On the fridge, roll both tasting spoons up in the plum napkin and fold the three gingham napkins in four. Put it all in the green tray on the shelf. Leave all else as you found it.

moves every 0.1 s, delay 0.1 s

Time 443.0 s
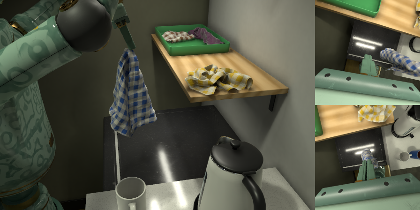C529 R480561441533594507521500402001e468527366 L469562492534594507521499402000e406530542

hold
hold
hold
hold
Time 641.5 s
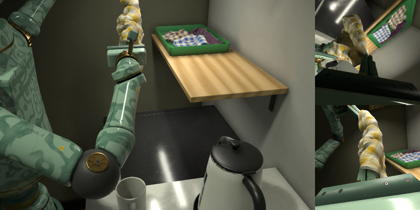C529 R471559463484484598599500516001e471584339 L474526489560580509555451567002e404517535

R503503481484499497500 L495520506499506508500
R503507481484500497500e498450477 L495523505500507508500
R503509481483500497500 L494526505500507508500
R502511481483499497500 L493529504500507509500e503517509
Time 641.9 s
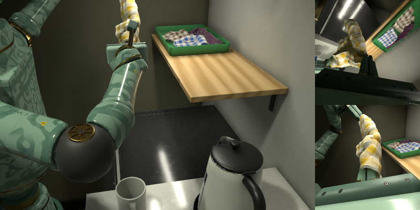C529 R473562455484508598599500516001e470564329 L472535492551586503567458562002e404523539

R501513481483499497500 L493531504500507510500
R501515483483499497500 L494533503500507511500
R501515485484498497500 L494534502501507511500
R500517486484498497500 L493536501501507512500
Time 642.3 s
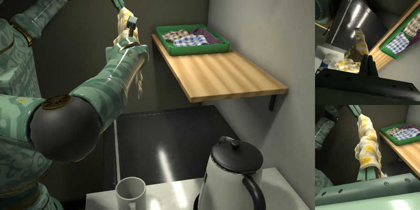C529 R473568448483532593598500518001e467551325 L469549493538593499578469554002e405529542

R500519487484498497500 L493536501500507512500
R499522488484497498500 L493538500500507513500
R499525489484496499500 L493540500501507513500
R499527490484496499500 L493540500502507514500
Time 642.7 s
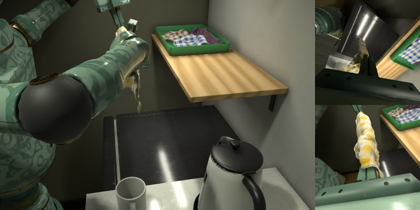C529 R473578442481552583598502521001e466544326 L466565493520598497588483545002e408535544

R499528492484497498500e501483512 L492541500502507514500
R497528494484497499500 L492540499502507514500
R497528496484496499500 L492539500503506514500
R497529497484496500500 L493538499503506513500
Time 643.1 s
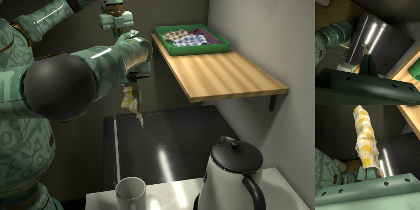C529 R473590439478570568597506525001e468539332 L463582493500600499593501536002e413541543

R497529497484496500500 L493538498504506513500
R497527497485496500500 L493534498504506513500
R496524498487497501500 L494529498504505511500
R497519499490498501500 L495522499503503508500
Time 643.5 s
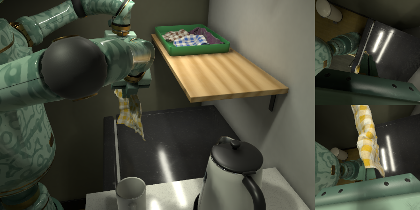C529 R472601438474582550595513529001e470537342 L460597493482598506594516529002e419546540

R498513499493498501500 L496515499502502506500
R498506499 L498507499
L499502499500501501500
hold
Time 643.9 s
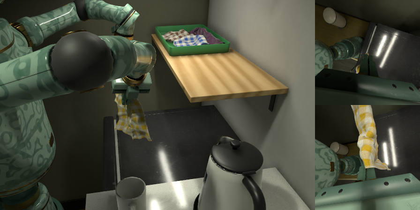C529 R471605438472585544594516529001e471537346 L459601492476597508594521527002e421547539

R500499500
hold
hold
hold
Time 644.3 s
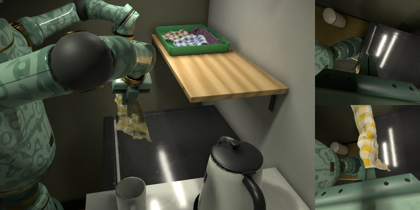C529 R471605438472585545594515529001e471537346 L459601492476597508594521527002e421547539

hold
hold
hold
hold
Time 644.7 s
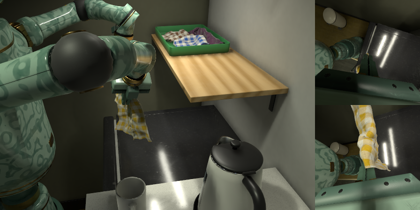C529 R471605438472585545594515529001e471537346 L459601492477597508594521527002e421547539

hold
hold
hold
hold
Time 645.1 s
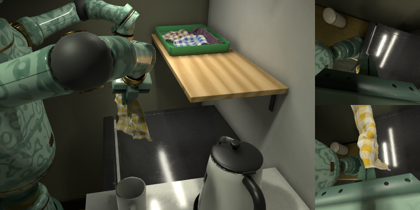C529 R471605438472585545594515529001e471537346 L459601492477597508594521527002e421547539

hold
hold
hold
hold
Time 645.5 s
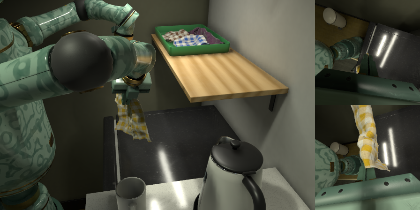C529 R471605438472585545594515529001e471537346 L459601492477597508594521527002e421547539

hold
hold
R499503500499503501500 L500500500
R498506501499506502500 L501500500
R497509502499509503500 L502501501
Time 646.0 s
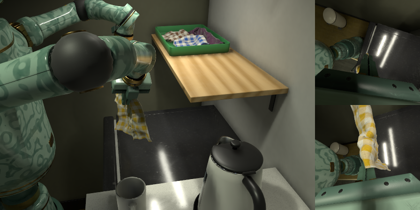C529 R471606438473585545595516526001e471537346 L459601492476597508594521527002e422547539

R497511502498511504500 L502501501
R497512501497513504500e499495505 L502501501
R497512502498513504500 L502501501
R497511502498513504500 L502502501
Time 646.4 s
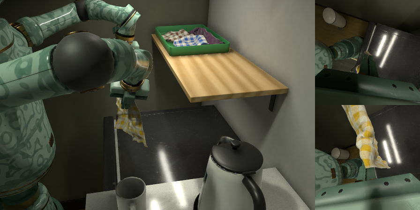C529 R470610439476585546597522510001e471536347 L460602493476597508594521527002e422548539

R497512501498513505500 L502502501
R498512501498514505500 L502501501
R497513502497514504500 L502501501
R497512502497513504500 L502501500
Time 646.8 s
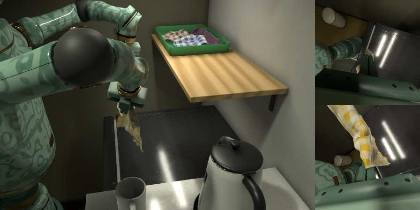C529 R469616440479585548595529490001e471535350 L462603493476597508594521527002e422548538

R498511502498513504500 L502502501
R498510501498512504500 L502501501
R498509501498510503500 L502501500
R498507501499507502500 L501500500
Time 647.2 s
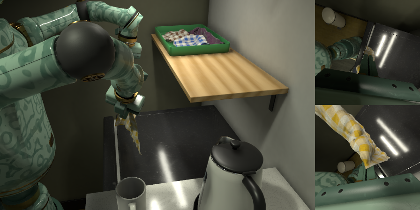C529 R468621440483586549590533472001e471534353 L463603494476597508594521527002e423549538

R498505501499505502500
R499502500500503501500 L500500500
hold
hold
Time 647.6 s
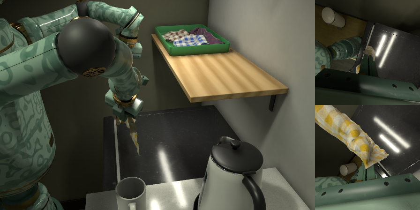C529 R468622441485586549587535466001e471533354 L463604494477597508594521527002e423549538

hold
hold
hold
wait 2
R500508501496502500500 L502506500500500499500
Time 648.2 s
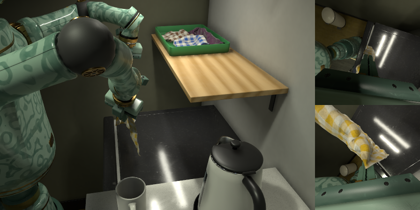C529 R468622441485586549588535466001e471533354 L463604494477597508594521527002e423549538

R500517502492503499500 L506514501501500497500
R500524503488504497500 L510522503501501495500
R501524503487505496500 L514524504502501493500
R505520502488506494500 L517523504502501491500
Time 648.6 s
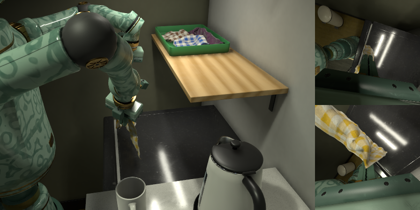C529 R468630441488591539586529459001e470531368 L466610494481598509595516526002e424555538

R509514501490507492500 L520519504503502489500e501522501
R518509502492507491500 L523516505503502487500
R526506504493506490500 L526513505504502485500
R531505506495506490500 L528512505504502483500
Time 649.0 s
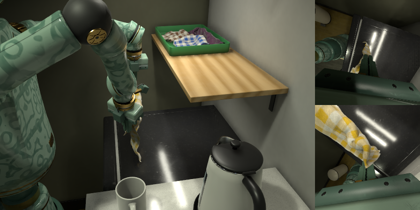C529 R474636442502597526584513448001e465527383 L475618496497599514597500525002e425563538

R531505506497506489500e494503519 L529512505505503483500
R528506505498506489500e497507516 L528514505505503483500
R526509504499506489500e500510512 L526516504504503483500
R524511504501506489500e503513508 L525518504504502483500
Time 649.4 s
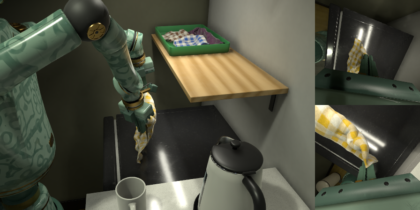C529 R487638444518596520580498440001e464530390 L487624498520596519595476520002e424571538

R522514503502506489500e506517504 L524520504504502483500
R522515503503505489500e507520504 L524521504504502483500
R523516503504505489500e509524501 L525522504504503484500
R523518503504506490500e512529495 L525523503504503485500
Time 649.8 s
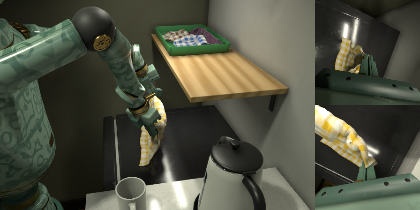C529 R496644446534592521574488434001e467538391 L497633500542588523587454516002e423580537

R524520503503506491500e514535493 L525525503504502486500
R525523503503506491500e513542491 L526528503504502486500
R525525503504507491500e511545491 L526530504503502487500
R524525502504506492500e508545491 L526531504503502488500
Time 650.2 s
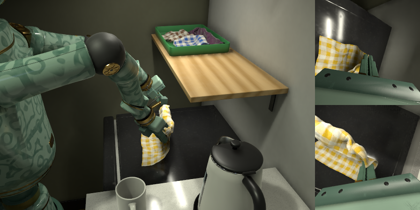C529 R506654448547586522567482428001e472554388 L508644501559577526577437510002e423589533

R523524501503504494500e505542491 L525531504502501490500
R520519501502501496500e503536490 L523527503502501493500
R516514500502500497500e502529490 L520524503501501495500
R511509500e501520493 L515518502501501496500
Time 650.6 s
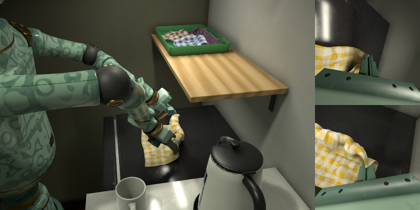C529 R515663449554581523562480424001e473569384 L518657503568568527569428507002e426595527

R507506500501500499500e500511497 L509513501
R503502500 L504505501
R501500500
L500499500
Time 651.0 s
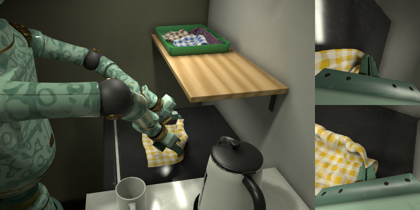C529 R518665449555580524562480424001e473572383 L522662503570566527568427506002e427597524

hold
R500500500500500500520 L500500500500500500520
hold
R499499500
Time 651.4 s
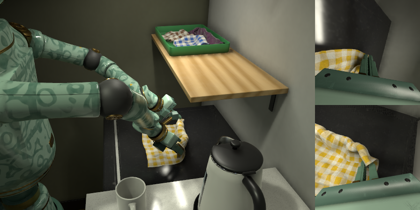C529 R518665449555580524562480424021e473572383 L522662503570567527568427506022e428597524

hold
hold
hold
hold
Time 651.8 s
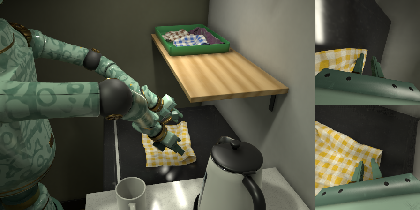C529 R518665449555580524562480424021e473572383 L522662503570566527568427506022e428597524

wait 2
R495492497 L494493499
R489483495500500500503 L487488498500500500503
R484477494 L482483498
R483477494 L480483498
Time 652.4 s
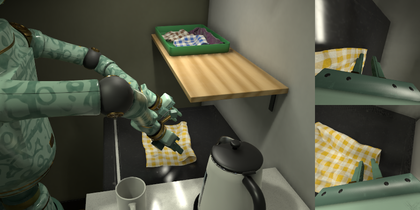C529 R515660448555580524562480424024e475567381 L518658503570567527568427506025e425596528

R486483495501501500500 L482486499501501501500
R489489496 L484490500502503502500
R492493497500502501500 L487492501503506504500
R493493498500503502503 L488493501504509506503
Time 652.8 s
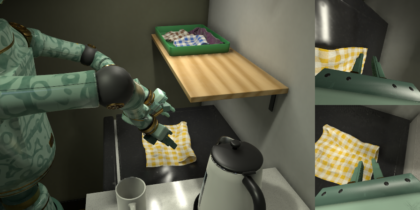C529 R510654446555580524561481423024e475561378 L511653503569567526569428503025e421593533

R493494498501504502500 L489493501505512507500
R494495497502505502500 L489494502505514508500
R494496497502505503500 L490495502506515509500
R495496498501505503500e499494502 L490496501507515510500
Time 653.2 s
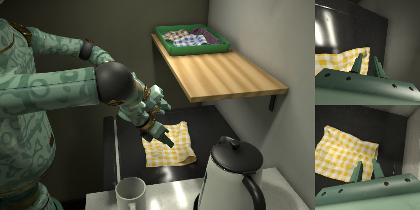C529 R507652445554581522557484419027e475560377 L507650503566573519575436485028e418588538

R495497498501505503500 L490497501508515510500
R494497498502506502500 L490497500508515509500
R493499498502506502503 L489499500508515508503
R494499498501505502500 L489499499508514507500
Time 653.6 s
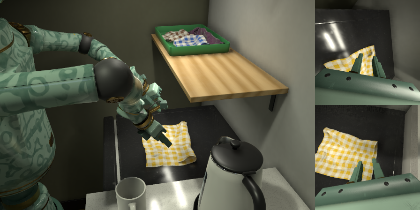C529 R505651444553582520551488415027e475558377 L502649504559579514577449461029e418582540

R493500498501505503500 L489499498507513506500
R492500498501505502500 L488500497508512506500
R492500498502504502500 L488501495508511505500
R491501498502504502500 L488501494509511505500
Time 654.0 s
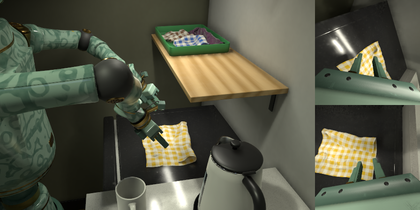C529 R502651443552584518545491411030e475558377 L498649503555583512572461442031e417580542

R492501498501505502500 L487501493509511505503
R491502498501505502504 L487501492509512505500
R491502498501505502500 L487502492508512504500
R491503498501505501500 L488502491508512504500
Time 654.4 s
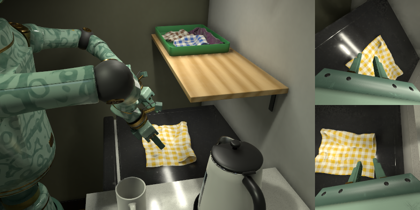C529 R498652442550585516539494408034e475559377 L492650500551585514563474426034e418579541

R491503498501505501500 L488502491508512504500e504494499
R491503498502505502500 L488503491508512504503
R492504498502505502500 L489504492507513503500
R492505498501505501503 L490506492507513503500
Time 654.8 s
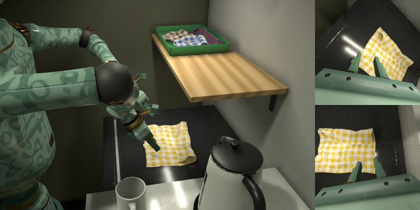C529 R495653442550586514532497405034e475561377 L487651497549586515550486414037e419577541

R492507499501505501500 L490509492506513502500
R492509499501505501500 L490512492505513502500
R493510499501504501500 L490514493505512502500
R494510499501504501500 L492513493504511502500
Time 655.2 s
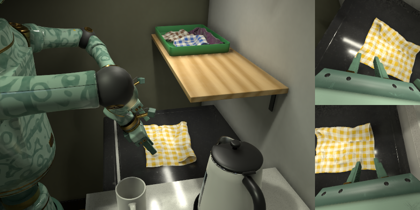C529 R492656441549586512525499403037e475564379 L483656494549586513532495406037e419579540

R495508499501503501500 L494510494503509502500
R496505499500502501500 L496507497502506501500
R498503499500501500500
L499501500
